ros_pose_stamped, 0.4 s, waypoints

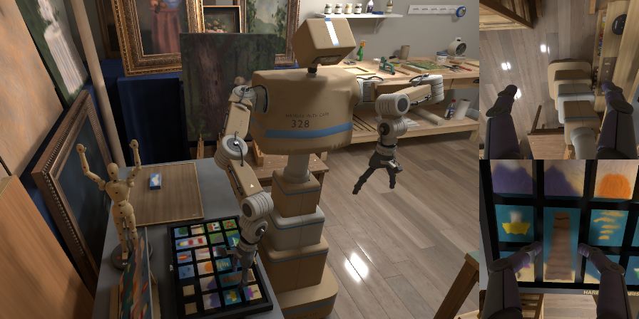R 461 -408 778, 0 -20 -98, -100 0 0, 52, tips 0 -34 146, 0 35 147. L 396 104 1023, 0 0 -100, 0 -100 0, 126, tips 0 75 146, 0 -74 147. Base. Camera 1130 -589 1648, -83 22 -50, 25 97 2
right_pose: {position: {x: 0.4609, y: -0.4080, z: 0.7782}, orientation: {x: 0.703, y: -0.704, z: 0.071, w: 0.068}}
right_gripper: {position: 0.0525}
right_thumb: {thumb_x: 0.0000, thumb_y: -0.0341, thumb_z: 0.1459}
right_index: {index_x: 0.0000, index_y: 0.0350, index_z: 0.1469}
left_pose: {position: {x: 0.3957, y: 0.1044, z: 1.0230}, orientation: {x: -1.000, y: 0.000, z: 0.001, w: 0.001}}
left_gripper: {position: 0.1261}
left_thumb: {thumb_x: 0.0000, thumb_y: 0.0746, thumb_z: 0.1460}
left_index: {index_x: 0.0000, index_y: -0.0741, index_z: 0.1465}
base: {forward: 0.0000, left: 0.0000, turn_left: 0.000}

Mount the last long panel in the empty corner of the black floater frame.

right_pose: {position: {x: 0.4579, y: -0.4087, z: 0.7965}, orientation: {x: 0.703, y: -0.704, z: 0.071, w: 0.069}}
right_gripper: {position: 0.0529}
right_thumb: {thumb_x: 0.0000, thumb_y: -0.0345, thumb_z: 0.1459}
right_index: {index_x: 0.0000, index_y: 0.0345, index_z: 0.1467}
left_pose: {position: {x: 0.3959, y: 0.1045, z: 1.0230}, orientation: {x: -1.000, y: 0.000, z: 0.001, w: 0.001}}
